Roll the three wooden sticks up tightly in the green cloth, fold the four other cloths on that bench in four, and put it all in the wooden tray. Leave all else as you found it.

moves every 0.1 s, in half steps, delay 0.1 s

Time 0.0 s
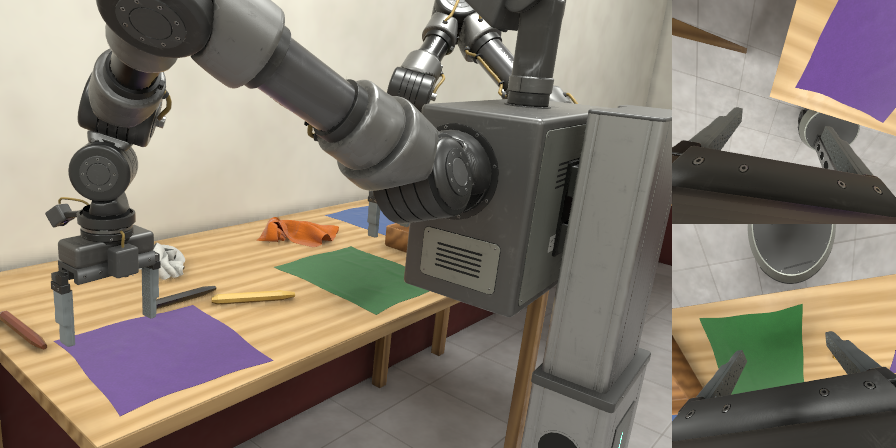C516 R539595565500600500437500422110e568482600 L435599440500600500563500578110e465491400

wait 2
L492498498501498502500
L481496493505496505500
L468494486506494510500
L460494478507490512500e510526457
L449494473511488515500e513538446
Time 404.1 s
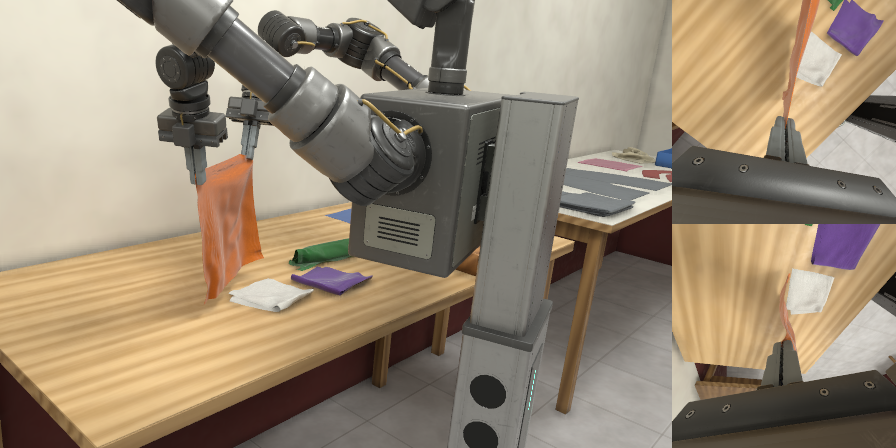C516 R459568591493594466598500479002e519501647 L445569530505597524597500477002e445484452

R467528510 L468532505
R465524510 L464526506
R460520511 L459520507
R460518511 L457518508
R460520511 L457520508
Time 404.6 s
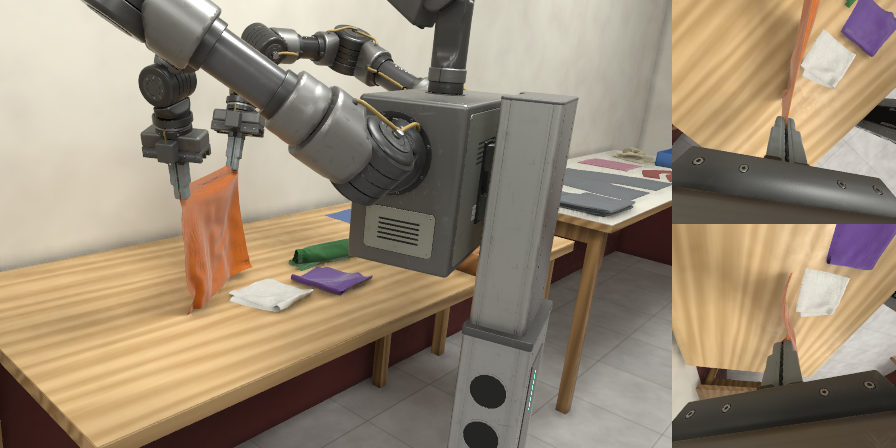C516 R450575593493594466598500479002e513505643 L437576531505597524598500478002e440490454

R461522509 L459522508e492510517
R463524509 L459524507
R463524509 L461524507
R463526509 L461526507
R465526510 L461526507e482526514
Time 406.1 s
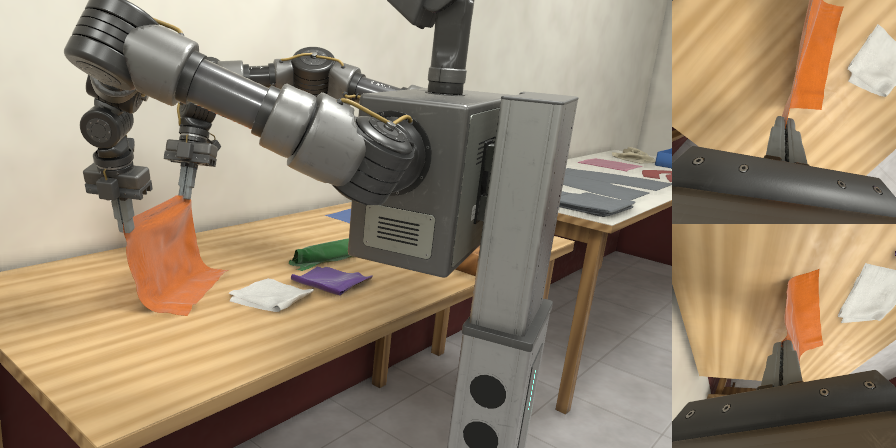C516 R422595599493594466598500478002e493520619 L409596538505597524598500478002e430506467

R467528508 L465526508
R469524509 L468524506
R476520506 L472518504
R482514506 L479514503
R489510503 L487510501
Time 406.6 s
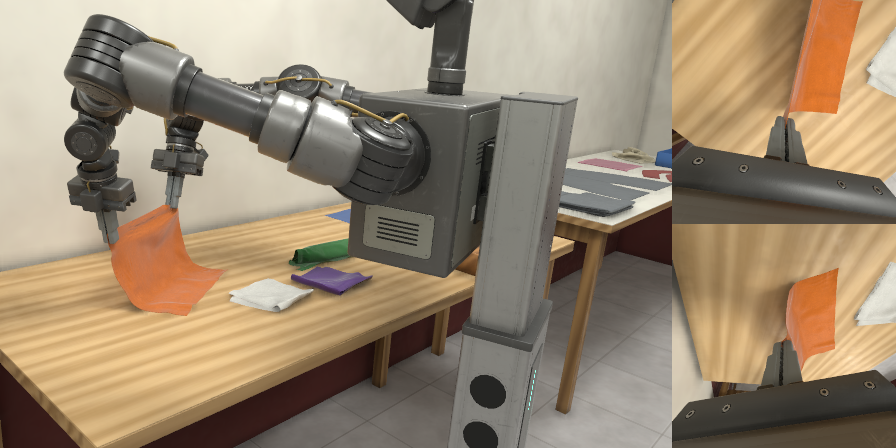C516 R414601601493594466598500479002e487530606 L401602539505597524598500478002e428513471

R493506502 L494506501
L496500501
R500500502
hold
hold
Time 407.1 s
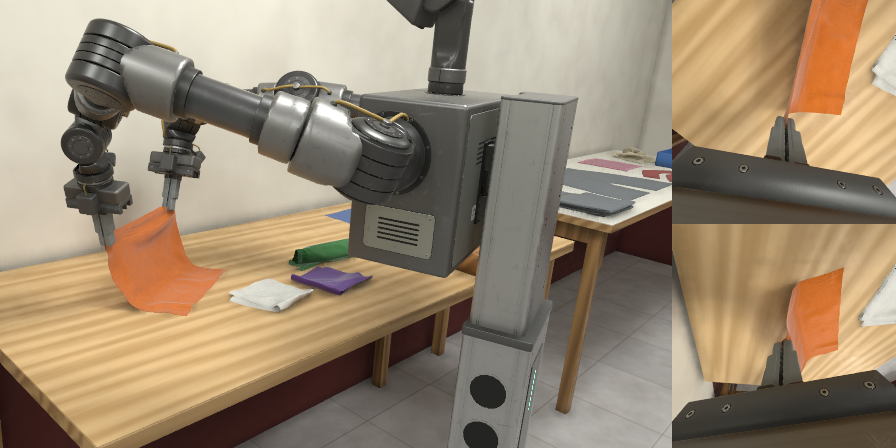C516 R413602601493594466598500479002e486534604 L399604540505597524598500478002e428514473

hold
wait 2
R501502502502498500500 L502502499500498502500
R503508505503498503500e505490514 L506504501
R507516506505496505500e508484527 L512510503497496505500
R512520509506494508500 L517514504496494507500
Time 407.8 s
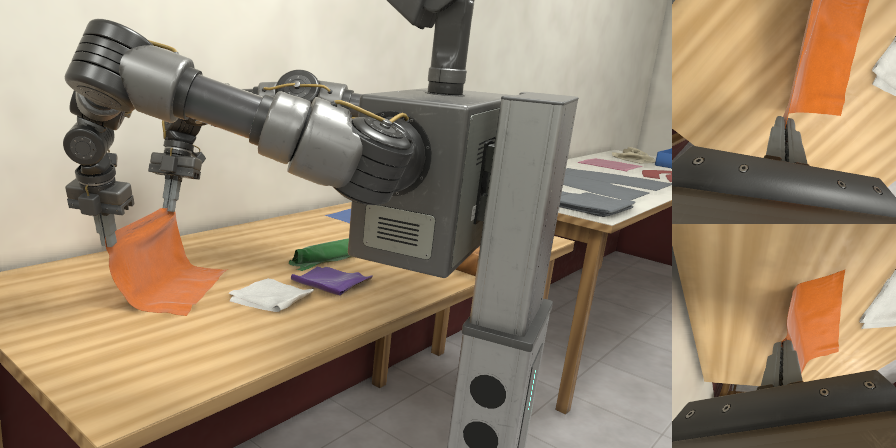C516 R413604601491594468598502480002e487532607 L400604540503597524598502480002e428515472

R518522509505494512500 L526516504498494510500
R525522506507494514500 L530516503499494512500
R528518503506494516500 L533516500499494514500
R529514499504494515500 L533514498501494515500
R530514497502496517500 L532514494503496513500
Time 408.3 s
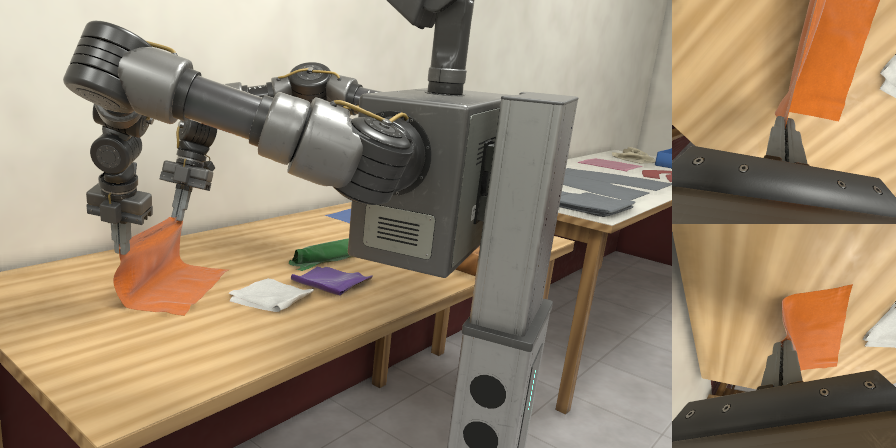C516 R418609602483594471598513485002e492529622 L407608541493597522598511484002e427515471

R530514497502498517500 L532514494503496513500
R530516497503498515500 L532516494501498515500
R529516499503498515500 L532516495501498515500
R531518499503500515500 L532518495503500515500
R531518499503500515500 L532518497503500515500
